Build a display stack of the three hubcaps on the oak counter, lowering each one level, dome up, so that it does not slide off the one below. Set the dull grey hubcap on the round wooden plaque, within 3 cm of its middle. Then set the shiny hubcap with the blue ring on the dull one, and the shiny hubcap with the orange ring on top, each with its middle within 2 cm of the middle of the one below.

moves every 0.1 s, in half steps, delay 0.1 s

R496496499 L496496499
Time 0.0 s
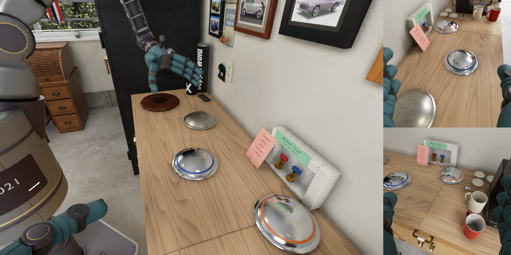C534 R471574273574536556561497421201t500381732i537616735m500616735r463616735e343450234 L476582470552542426418503443202t500620732i537383734m500383734r463383734e402449486

Lt500502499i500498499m500498499r500498499
Lt500511493i500489494m500489494r500489494
Lt500521485i500481489m500481489r500481489
Lt500525481i500482489m500482489r500482489
Lt500523483i500482488m500482488r500482488
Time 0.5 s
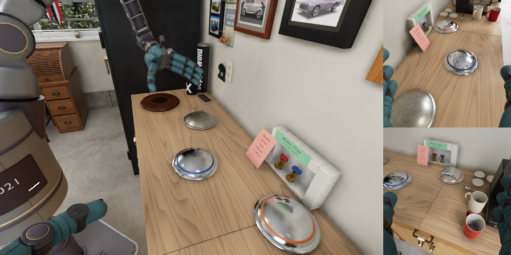C534 R471574273574536556561497421201t500381732i537616735m500616735r463616735e343450234 L476582470552543426418502443202t500632723i537370727m500370727r463370727e402449486

Lt500513489i500485489m500485489r500485489
Lt500507494
Lt500502497
Li500498499m500498499r500498499
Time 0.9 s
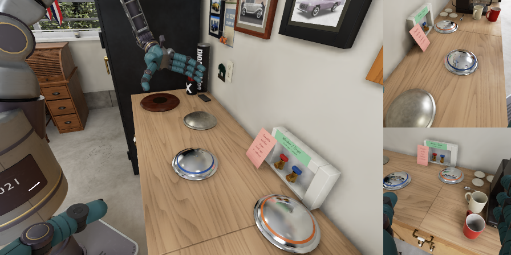C534 R471574273574536556561497421201t500381732i537616735m500616735r463616735e343450234 L476582470552543426418502443202t500649709i537353715m500353715r463353715e402449486

L506504506502496501500
L521514519503488503500
L531526527506478508500
L537532530507470511500
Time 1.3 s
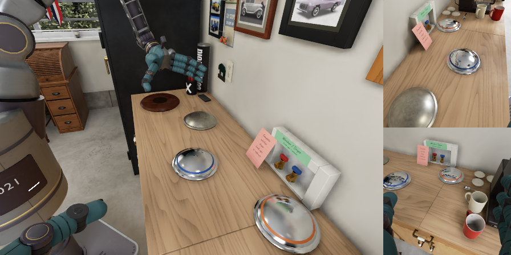C534 R471574273574536556561497421201t500381732i537616735m500616735r463616735e343450234 L480585473556545430421502438202t500649708i537352715m500352715r463352715e403449486

L537534528509466511500
L533534527511466512500
L532532525513466511500
L529532522513466511500
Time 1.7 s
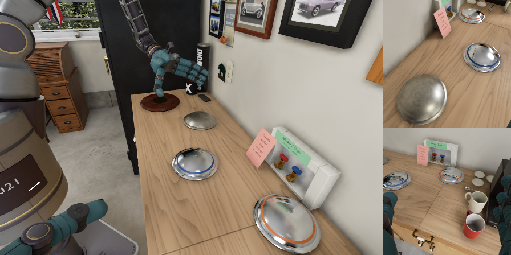C534 R471574273574536556561497421201t500381732i537616735m500616735r463616735e343450234 L488594480566553447438499422202t500649708i537352715m500352715r463352715e404447484

L527532521513466512500
L526534519511466512500
L526536519511466512500
L524538518512466514500
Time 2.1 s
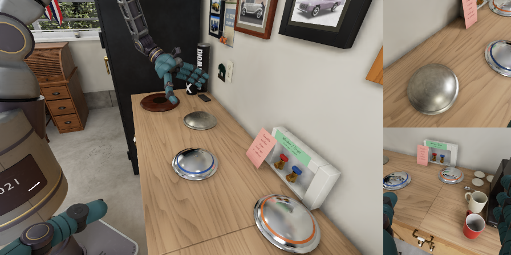C534 R471574273575536556561497421201t500381732i537616735m500616735r463616735e343450234 L496603486572562471462501408202t500649708i537352715m500352715r463352715e405445481

L524538516512466514500
L524540516511466512500
L524546518511468512500
L524552518510468514500
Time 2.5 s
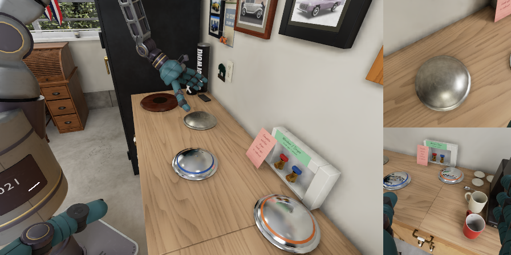C534 R471574273575536556561497421201t500381732i537616735m500616735r463616735e343450234 L502612490571569490482504402202t500649708i537352715m500352715r463352715e411447478

L522552515511470512500
L521550513510474509500
L512534510508482507500
L503512503
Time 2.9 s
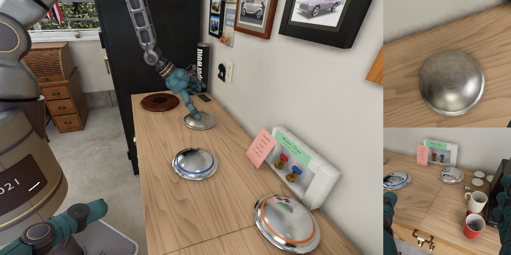C534 R472574273575536556561497421201t500381732i537616735m500616735r463616735e343450234 L507625495566575509502510400202t500649708i537352715m500352715r463352715e422452473

L497496501
hold
hold
hold
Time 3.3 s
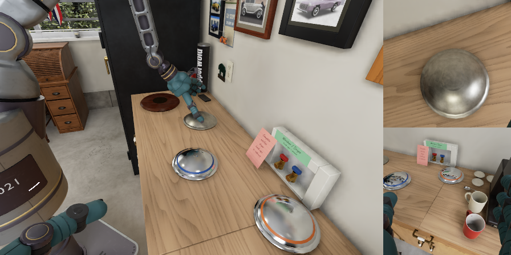C534 R471574273575536556561497421201t500381732i537616735m500616735r463616735e343450234 L507625495565575510503511401202t500649708i537352715m500352715r463352715e423452472

L498496499
L496494499
hold
hold
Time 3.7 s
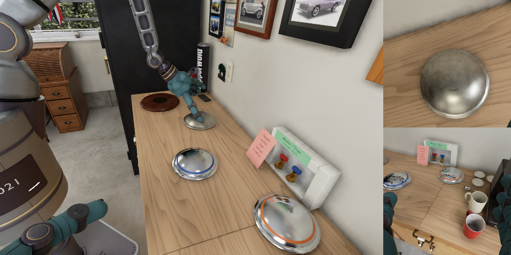C534 R472574273574536556561497421201t500381732i537616735m500616735r463616735e343450234 L507625495565575510503511401202t500649708i537352715m500352715r463352715e423452472

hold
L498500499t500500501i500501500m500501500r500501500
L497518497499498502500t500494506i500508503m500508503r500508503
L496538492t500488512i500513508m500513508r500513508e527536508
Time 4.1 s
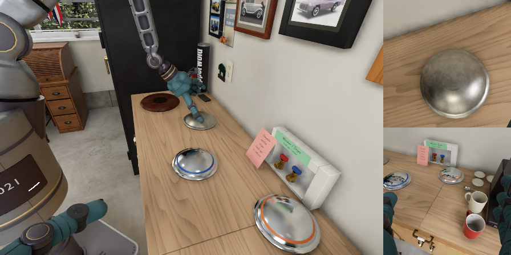C534 R471574273574536556561497421201t500381732i537616735m500616735r463616735e343450234 L507627495565576510503511401202t500649710i537355716m500355716r463355716e424453472

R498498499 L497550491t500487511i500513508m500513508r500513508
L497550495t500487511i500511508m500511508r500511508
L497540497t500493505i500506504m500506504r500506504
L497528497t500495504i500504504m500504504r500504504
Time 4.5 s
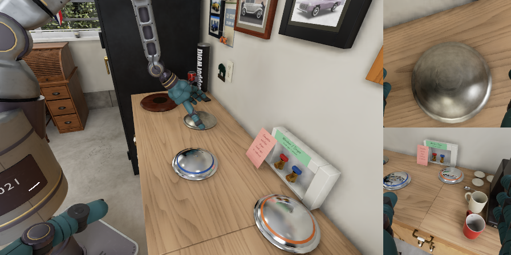C534 R472574274574536556561497421201t500381732i537616735m500616735r463616735e343450234 L507638494564576510503510401202t500635722i537369725m500369725r463369725e430462474

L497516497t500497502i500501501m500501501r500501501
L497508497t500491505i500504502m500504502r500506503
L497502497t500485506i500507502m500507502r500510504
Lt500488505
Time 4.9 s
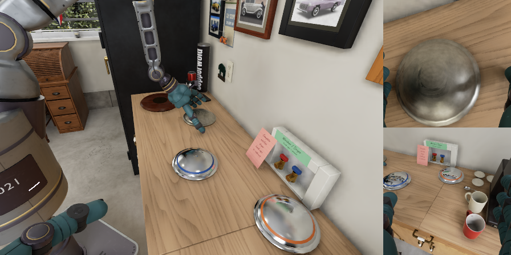C534 R471574273574536556561497421201t500381732i537616735m500616735r463616735e343450234 L507641494564576511504511401202t500624728i537374728m500373727r463368725e432465474

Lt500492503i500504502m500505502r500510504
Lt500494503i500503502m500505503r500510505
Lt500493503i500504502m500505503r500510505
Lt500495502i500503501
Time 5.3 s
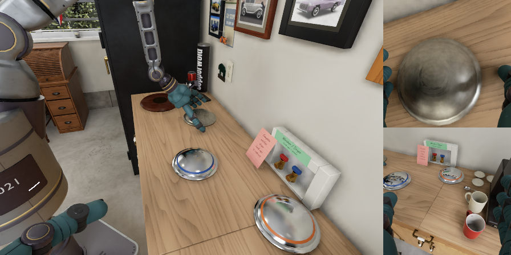C534 R471574273574536556561497421201t500381732i537616735m500616735r463616735e343450234 L507641494564576511504512401202t500618730i537378730m500376729r463371727e433465474

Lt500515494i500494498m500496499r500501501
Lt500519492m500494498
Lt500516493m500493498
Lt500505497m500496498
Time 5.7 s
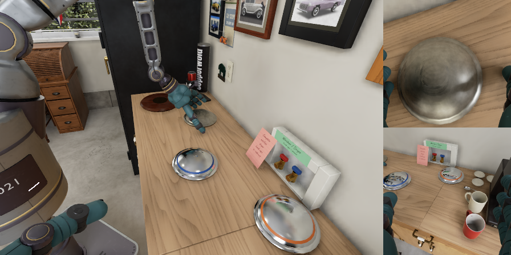C534 R472574273574536556561497421201t500381732i537616735m500616735r463616735e343450234 L507641493564576511504511401202t500632725i537373728m500371727r463371727e433465474

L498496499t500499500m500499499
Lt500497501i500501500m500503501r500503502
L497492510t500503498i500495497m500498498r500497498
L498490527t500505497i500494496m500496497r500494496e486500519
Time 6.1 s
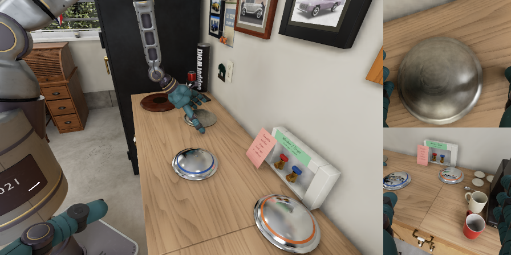C534 R472574273574536556561497421201t500381732i537616735m500616735r463616735e343450234 L507641494564576511504511401202t500631724i537372727m500371727r463372728e432465474

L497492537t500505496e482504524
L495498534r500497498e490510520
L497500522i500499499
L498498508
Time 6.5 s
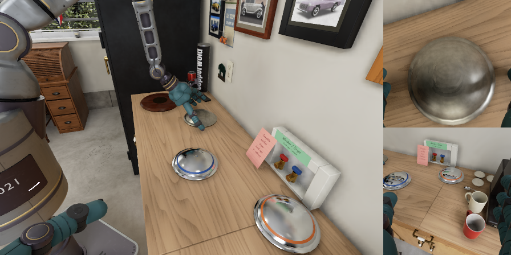C534 R471574274574536556561497421201t500381732i537616735m500616735r463616735e343450234 L507641501564576510503510401202t500636721i537367724m500366724r463366724e429466479

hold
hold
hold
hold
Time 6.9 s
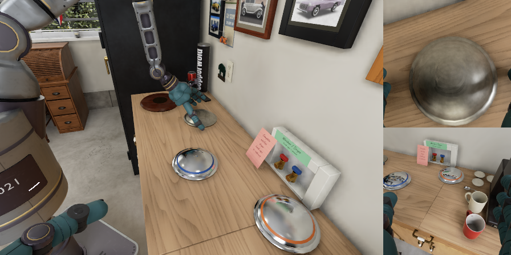C534 R472574273574536556561497421201t500381732i537616735m500616735r463616735e343450234 L507641501564576510504511401202t500636721i537367724m500366724r463366724e429466479

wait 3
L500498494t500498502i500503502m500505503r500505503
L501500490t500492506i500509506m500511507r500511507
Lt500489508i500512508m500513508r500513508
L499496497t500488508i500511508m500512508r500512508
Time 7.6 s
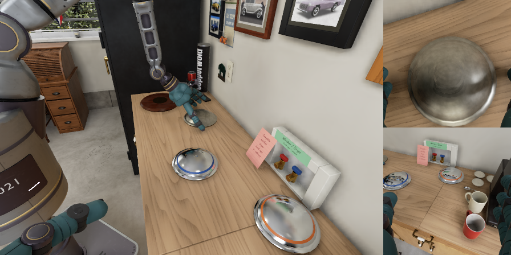C534 R472574273574536556561497421201t500381732i537616735m500616735r463616735e343450234 L507642500564576510503511401202t500632724i537372727m500373728r463373728e430467478

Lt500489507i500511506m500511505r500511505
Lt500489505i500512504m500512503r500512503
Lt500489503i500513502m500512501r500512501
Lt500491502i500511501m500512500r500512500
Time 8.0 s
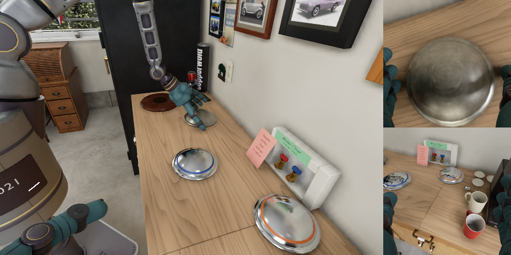C534 R471574273574536556561497421201t500381732i537616735m500616735r463616735e343450234 L507641500564576510504510401202t500621731i537387735m500389735r463388735e430466478

Lt500493501i500511500m500511500r500512500
Li500510499m500498499r500513500
Lt500505499i500510499m500497500r500512500
Li500503499r500502501
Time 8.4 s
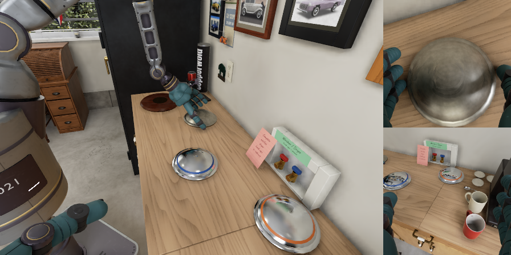C534 R472574273574536556561497421201t500381732i537616735m500616735r463616735e343450234 L507641500564576510504510401195t500617731i537402735m500394734r463398733e430466478

Lt500500501i500499500m500502501r500503502
Lt500482505i500503501m500507502r500506502
Lt500473507i500509502m500512503r500514503
L498498499t500467507i500513502m500515503r500519503
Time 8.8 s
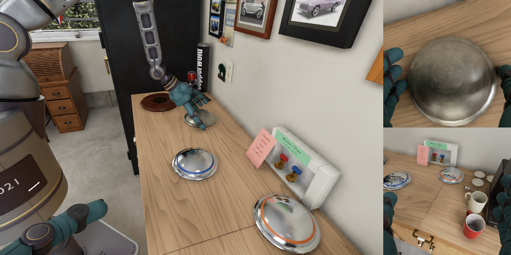C534 R471574273574536556561497421201t500381732i537616735m500616735r463616735e343450234 L507641499564576510503510401192t500616732i537407735m500395735r463398734e430466478

L497492501t500472506m500516503r500521503
L497480501t500472506i500506501m500517503r500522503
L498460499i500503500m500519503r500523503
L499442497t500474505r500524503
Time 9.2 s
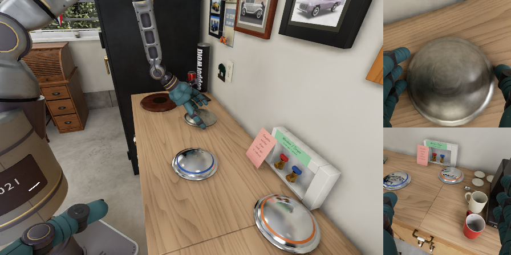C534 R472574274574536556561497421201t500381732i537616735m500616735r463616735e343450234 L507638500564576510504510401191t500613732i537417737m500394735r463396734e429463477

L496428499
L496426499e461448490
L498450499e474470496
hold
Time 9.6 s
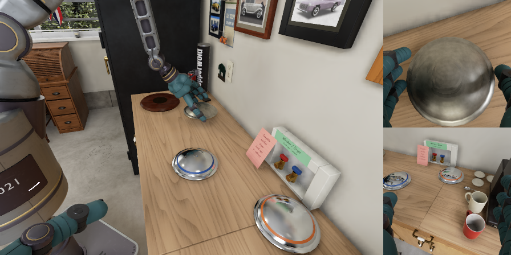C534 R471574273574536556561497421201t500381732i537616735m500616735r463616735e343450234 L507626500564576511504511401191t500614732i537418737m500394734r463397733e422453474

hold
hold
L474492515
R494496498 L450492532500496500500
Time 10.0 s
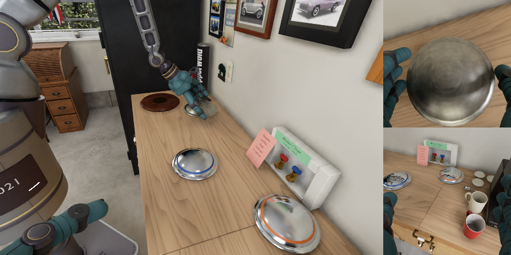C534 R472574274574536556561497421201t500381732i537616735m500616735r463616735e343450234 L507626500564576510504511401191t500614732i537418737m500394734r463397733e421453475

L432492548499492497500
L424494554499490497500e474500523
L418496560500488500500e471500524
L416498561500486500500e472498523
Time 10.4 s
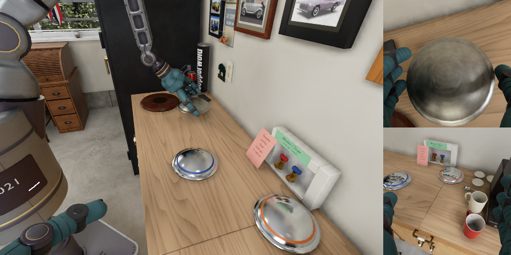C534 R471574273574536556561497421201t500381732i537616735m500616735r463616735e343450234 L493625511564575514510510401191t500614732i537418737m500394734r463397733e415452479

L416496561500484500500e474500521
L414496561500484500500e475500519
L414494561500486500500e475500519
L413496563500486500500e477502520
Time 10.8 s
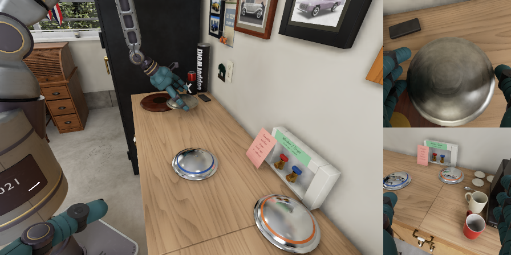C534 R471574274574536556561497421201t500381732i537616735m500616735r463616735e343450234 L473626526562575522522510403191t500614732i537418737m500394734r463397733e409451484

L415496563500484500500e477502520
L416496561502484501500e477504520
L414498561501486503500e477506520
L417500558499488502500e476510522
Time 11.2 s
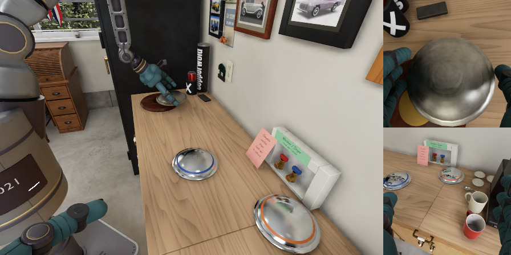C534 R471574274574536556561497421201t500381732i537616735m500616735r463616735e343450234 L457626538560575528531510406191t500614732i537418737m500394734r463397733e403452489

L429506551500488500500e485516522
L440514544502490501500e490524524
L457522530
L471526520
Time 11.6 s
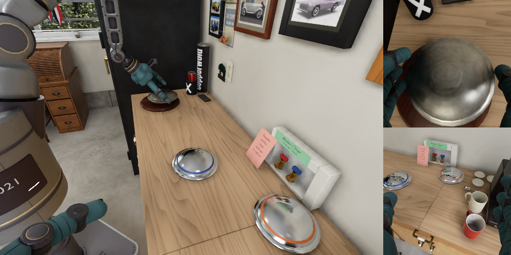C534 R471574273574536556561497421201t500381732i537616735m500616735r463616735e343450234 L443629549558575532538510408191t500614732i537418737m500394734r463397733e400457495

L485528508t500475506r500524504
L492524504
L496518499
L497512497500498500500
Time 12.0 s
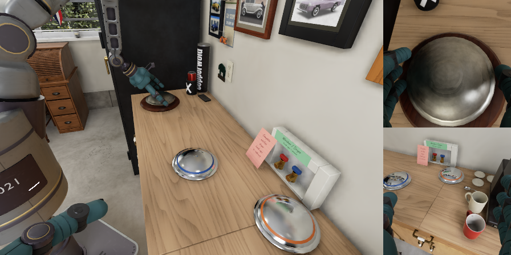C534 R472574274574536556561497421201t500381732i537616735m500616735r463616735e343450234 L440636551558575532538510408191t500614732i537418737m500394734r463397734e402463498

L497504497
hold
hold
hold
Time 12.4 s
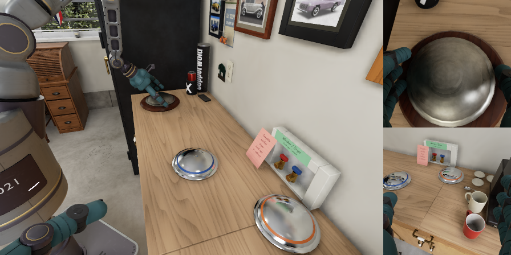C534 R471574273574536556561497421201t500381732i537616735m500616735r463616735e343450234 L440636551557575533538511408191t500614732i537418737m500394734r463397733e402463498

Lt500488503m500510502r500512502
L497500497t500499500m500500501r500500501
Lt500501500i500499500m500499500r500499500
Lt500501500i500498500m500498500r500499500
Lt500502500i500497500m500499500r500499500
L496494499t500502500i500496500m500498500r500498500
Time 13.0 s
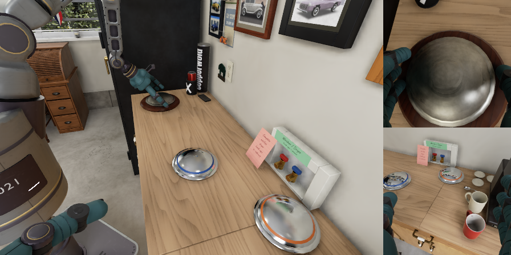C534 R471574274574536556561497421201t500381732i537616735m500616735r463616735e343450234 L440637551557575533538511408196t500616731i537417737m500392734r463395733e402463498

L498470499t500503501i500485500m500496501r500492501
L499444496t500506500i500473499m500488498r500494502
L505426478500502500500t500511496i500473497m500484495r500487498
L514424456500506500500t500513493i500472492m500482491r500485494
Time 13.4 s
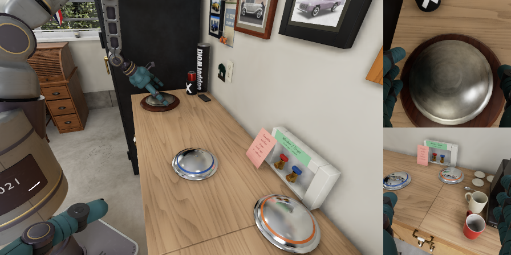C534 R472574274574536556561497421201t500381732i537616735m500616735r463616735e343450234 L440629550557575533539511408202t500622731i537395737m500383733r463387734e400455493

L527446429500510500500t500515489i500476488m500485489r500481490e490446459
L535474408500512500500t500517486i500477486m500484488r500484489e501468469
L541492397498516499500t500518484i500480487m500482488r500481487e512484476
L541498396498518499500t500514487i500483489m500486492r500483489e517492480
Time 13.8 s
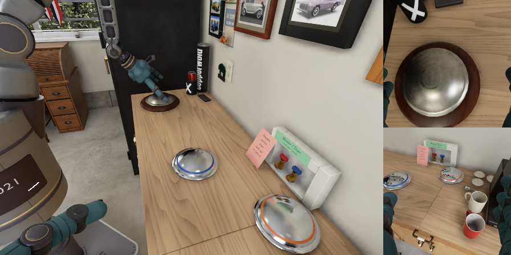C534 R471574273575536556561497421201t500381732i537616735m500616735r463616735e343450234 L447620534559575529532511406202t500638719i537366723m500363721r463366723e399446485

L539498395498518499500r500488493e519494481
L540498393498520499500e518496483
L540498393498522499500i500498499
L539498395498522499500t500501500
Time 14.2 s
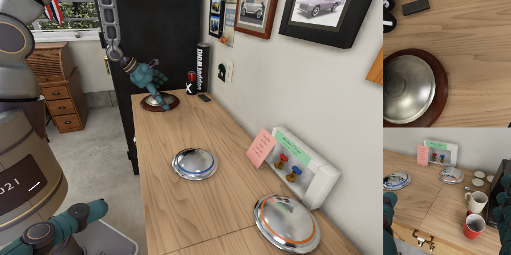C534 R472574273574536556561497421201t500381732i537616735m500616735r463616735e343450234 L456620511562576521519512403202t500649709i537353715m500352715r463352715e404444480

L541498398498522499500
L541500398498522499500
L541502398498524499500
L541502398498524499500e525504487
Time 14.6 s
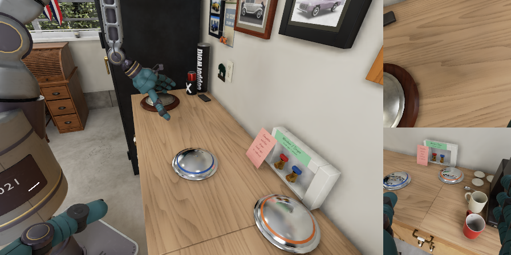C534 R472574273575536556561497421201t500381732i537616735m500616735r463616735e343450234 L465621489564576511504512401202t500649709i537352715m500352715r463352715e410444475

L543500398497524501500e523506486
L542502400497522501500e528506484
L543502398498522499500e534510479
L539504397498522499500
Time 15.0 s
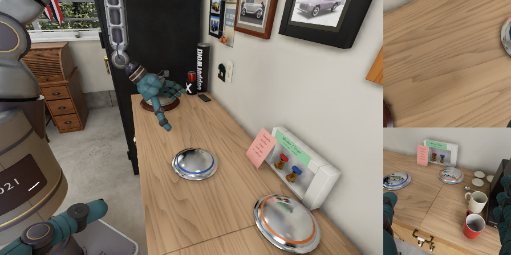C534 R471574273575536556561497421201t500381732i537616735m500616735r463616735e343450234 L475622467565576500487512402202t500649709i537352715m500352715r463352715e416445471

L538502394498522499500
L538502394498522499500
L535504396498520499500
L534504398498518499500e538516472
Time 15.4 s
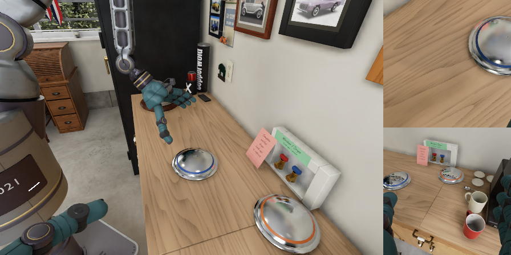C534 R472574273575536556561497421201t500381732i537616735m500616735r463616735e343450234 L484624444564576490471511405202t500649709i537352715m500352715r463352715e424447464

L535502396498518499500e537516470
L535504396498518499500e541514463
L535502402500516500500e540514458
L533502408500514500500e536514459
